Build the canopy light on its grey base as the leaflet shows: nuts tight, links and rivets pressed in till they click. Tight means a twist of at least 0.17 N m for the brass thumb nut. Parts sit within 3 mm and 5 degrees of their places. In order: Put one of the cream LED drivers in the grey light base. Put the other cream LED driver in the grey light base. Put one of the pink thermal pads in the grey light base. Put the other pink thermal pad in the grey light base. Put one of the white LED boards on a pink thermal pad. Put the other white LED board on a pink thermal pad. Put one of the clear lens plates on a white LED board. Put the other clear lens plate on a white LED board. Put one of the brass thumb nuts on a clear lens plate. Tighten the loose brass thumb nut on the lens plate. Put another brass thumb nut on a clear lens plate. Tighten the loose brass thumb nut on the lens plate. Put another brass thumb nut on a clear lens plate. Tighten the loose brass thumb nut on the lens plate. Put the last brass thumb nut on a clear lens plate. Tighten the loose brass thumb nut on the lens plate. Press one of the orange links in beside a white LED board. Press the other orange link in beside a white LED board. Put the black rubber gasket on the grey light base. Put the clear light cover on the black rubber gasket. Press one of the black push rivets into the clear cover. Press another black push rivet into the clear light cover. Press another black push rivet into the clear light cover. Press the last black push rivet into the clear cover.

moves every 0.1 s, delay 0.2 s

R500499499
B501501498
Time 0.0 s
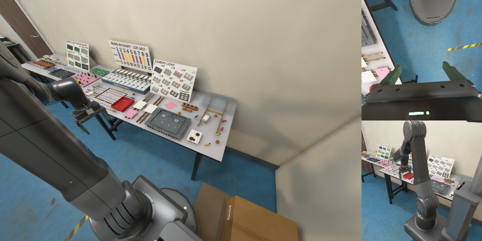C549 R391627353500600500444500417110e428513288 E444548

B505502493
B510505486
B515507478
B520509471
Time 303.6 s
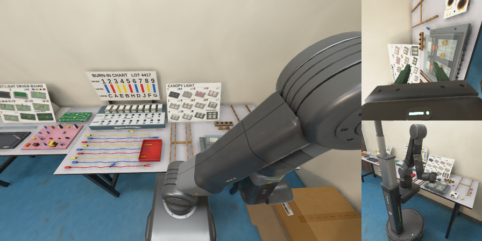C546 R577631336507554584522581446050e541515285 E500545

R500501543485497484500
R499501541487497486500
R499500539488498488500
R500500532491499491500
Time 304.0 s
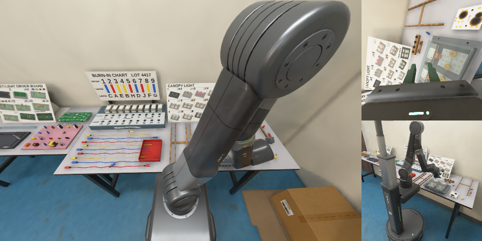C546 R577632355517569570543559431030e528511299 E500545

R499500524494500494500
R499500512497500497500
hold
R500499500
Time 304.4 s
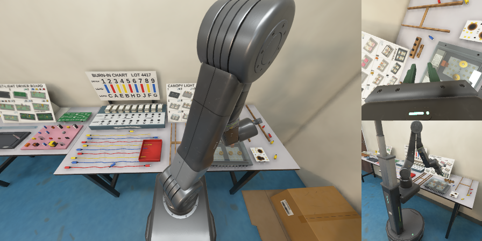C546 R577632365524574563548547426030e523511304 E500545

hold
hold
R503500501499501500500
R511501503498503499500
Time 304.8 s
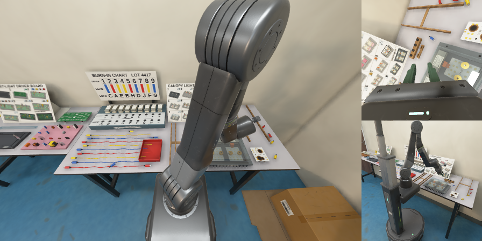C546 R577632366524574563548547426030e523511304 E500545

R522503507497506497500
R531504512495508496500
R536506516492510497500
R538509518491513498500
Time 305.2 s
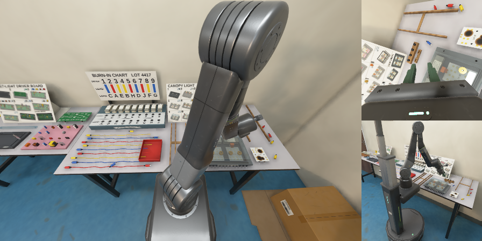C546 R586633369531576557544542420030e527513309 E500545

R535512521490514499500
R527515525489514501500
R516518529488514505500
R502521532488513509500
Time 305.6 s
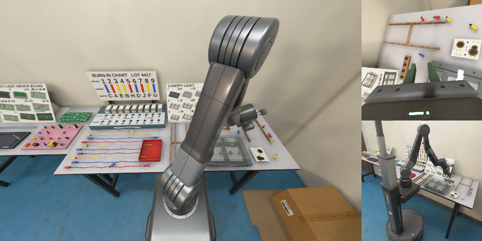C546 R601640378541583537527528408030e533519322 E500545

R486525535488511512500
R474526536488508514500
R464524536490506516500
R458521534491503517500
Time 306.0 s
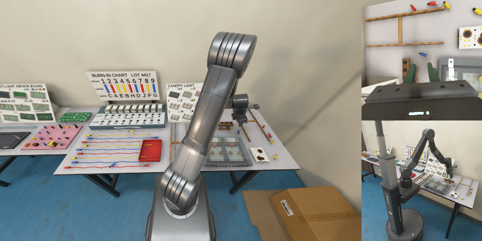C546 R597651393530594514507513401030e535529340 E500545

R457517530493501516500
R461513525495500514500
R468509518496499511500
R478505511497499507500
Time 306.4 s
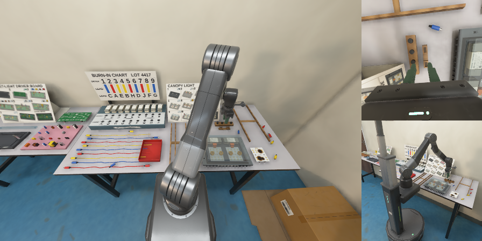C546 R578660408505600502502501400030e533537353 E500545

R489501504499500504500
hold
hold
R500499500
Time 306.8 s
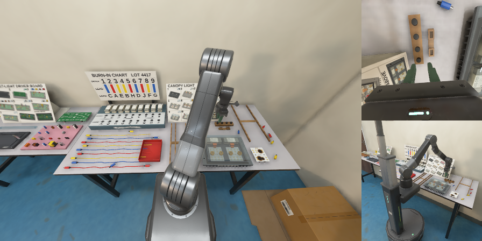C546 R573661410500600500503500400030e532540356 E500545

hold
R499503501
R500510503
R500516505
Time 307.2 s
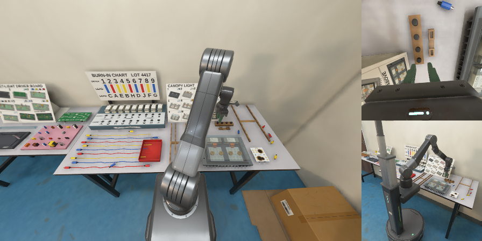C546 R574661411500600500503500400030e532540356 E500545

R500519504
R500518503
R500515501
R500509500
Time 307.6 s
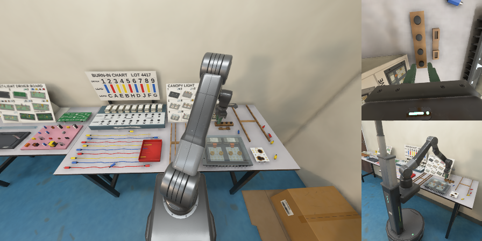C546 R574670413500600500503500400030e534545361 E500545

R499503499
hold
R499499499500500500477
hold
hold
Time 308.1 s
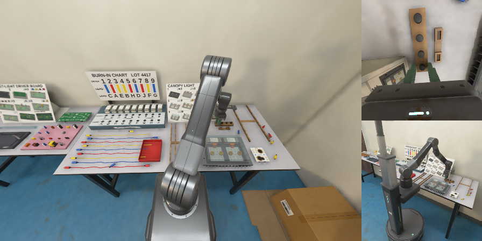C546 R574672413500600500503500400030e534547362 E500545

hold
hold
hold
hold
hold
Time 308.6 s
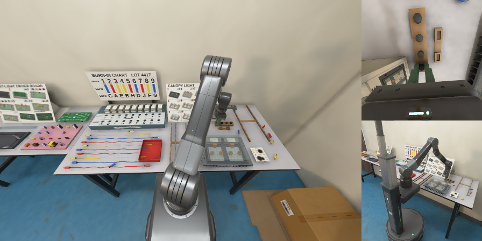C546 R574672413500600500503500400014e534547362 E500545

hold
R499498499
hold
R499498498
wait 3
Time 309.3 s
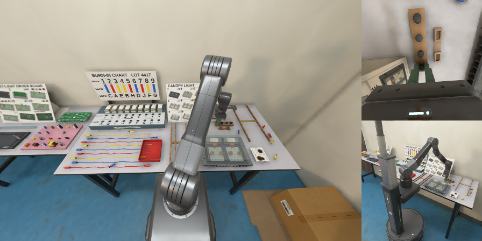C546 R574672413500600500503500400014e534547362 E500545

R499489499
R498476498
R494462492
R487456484
R477461472
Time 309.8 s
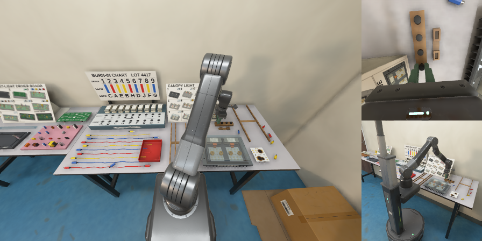C546 R573665412500600500503500400014e532541357 E500545

R470471463
R469482461500501500500
R471491464
R479497473
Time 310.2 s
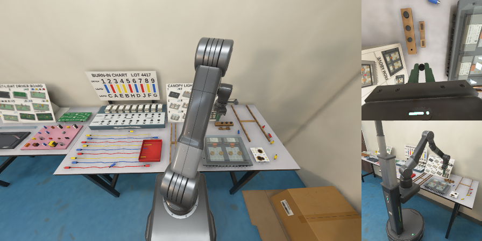C546 R563649399500600500502500400014e523526342 E500545

R486499482
R487500484
R484500480
R478500472500501500500
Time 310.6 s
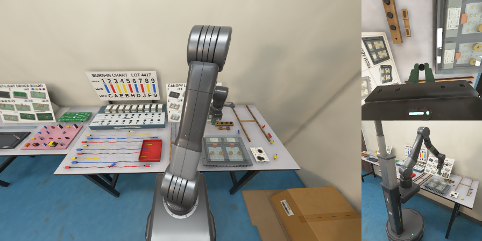C546 R555648389500600500502500400014e519521336 E500545

R472501465
R471504463
R473508466
R480515475
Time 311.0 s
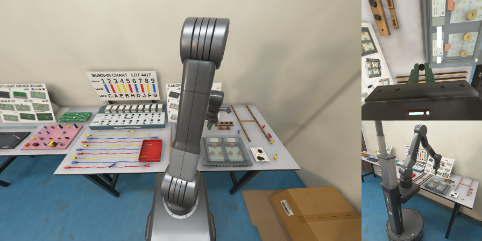C546 R544649376500600500501500400014e513516327 E500545

R488522484
R495524493
R498520498
R499511499500501500500
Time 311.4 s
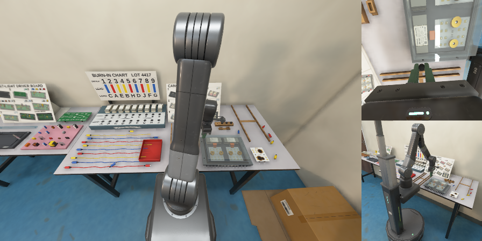C546 R537658366500600500501500400014e512518331 E500545

hold
R500500499500500500500
hold
R500500500
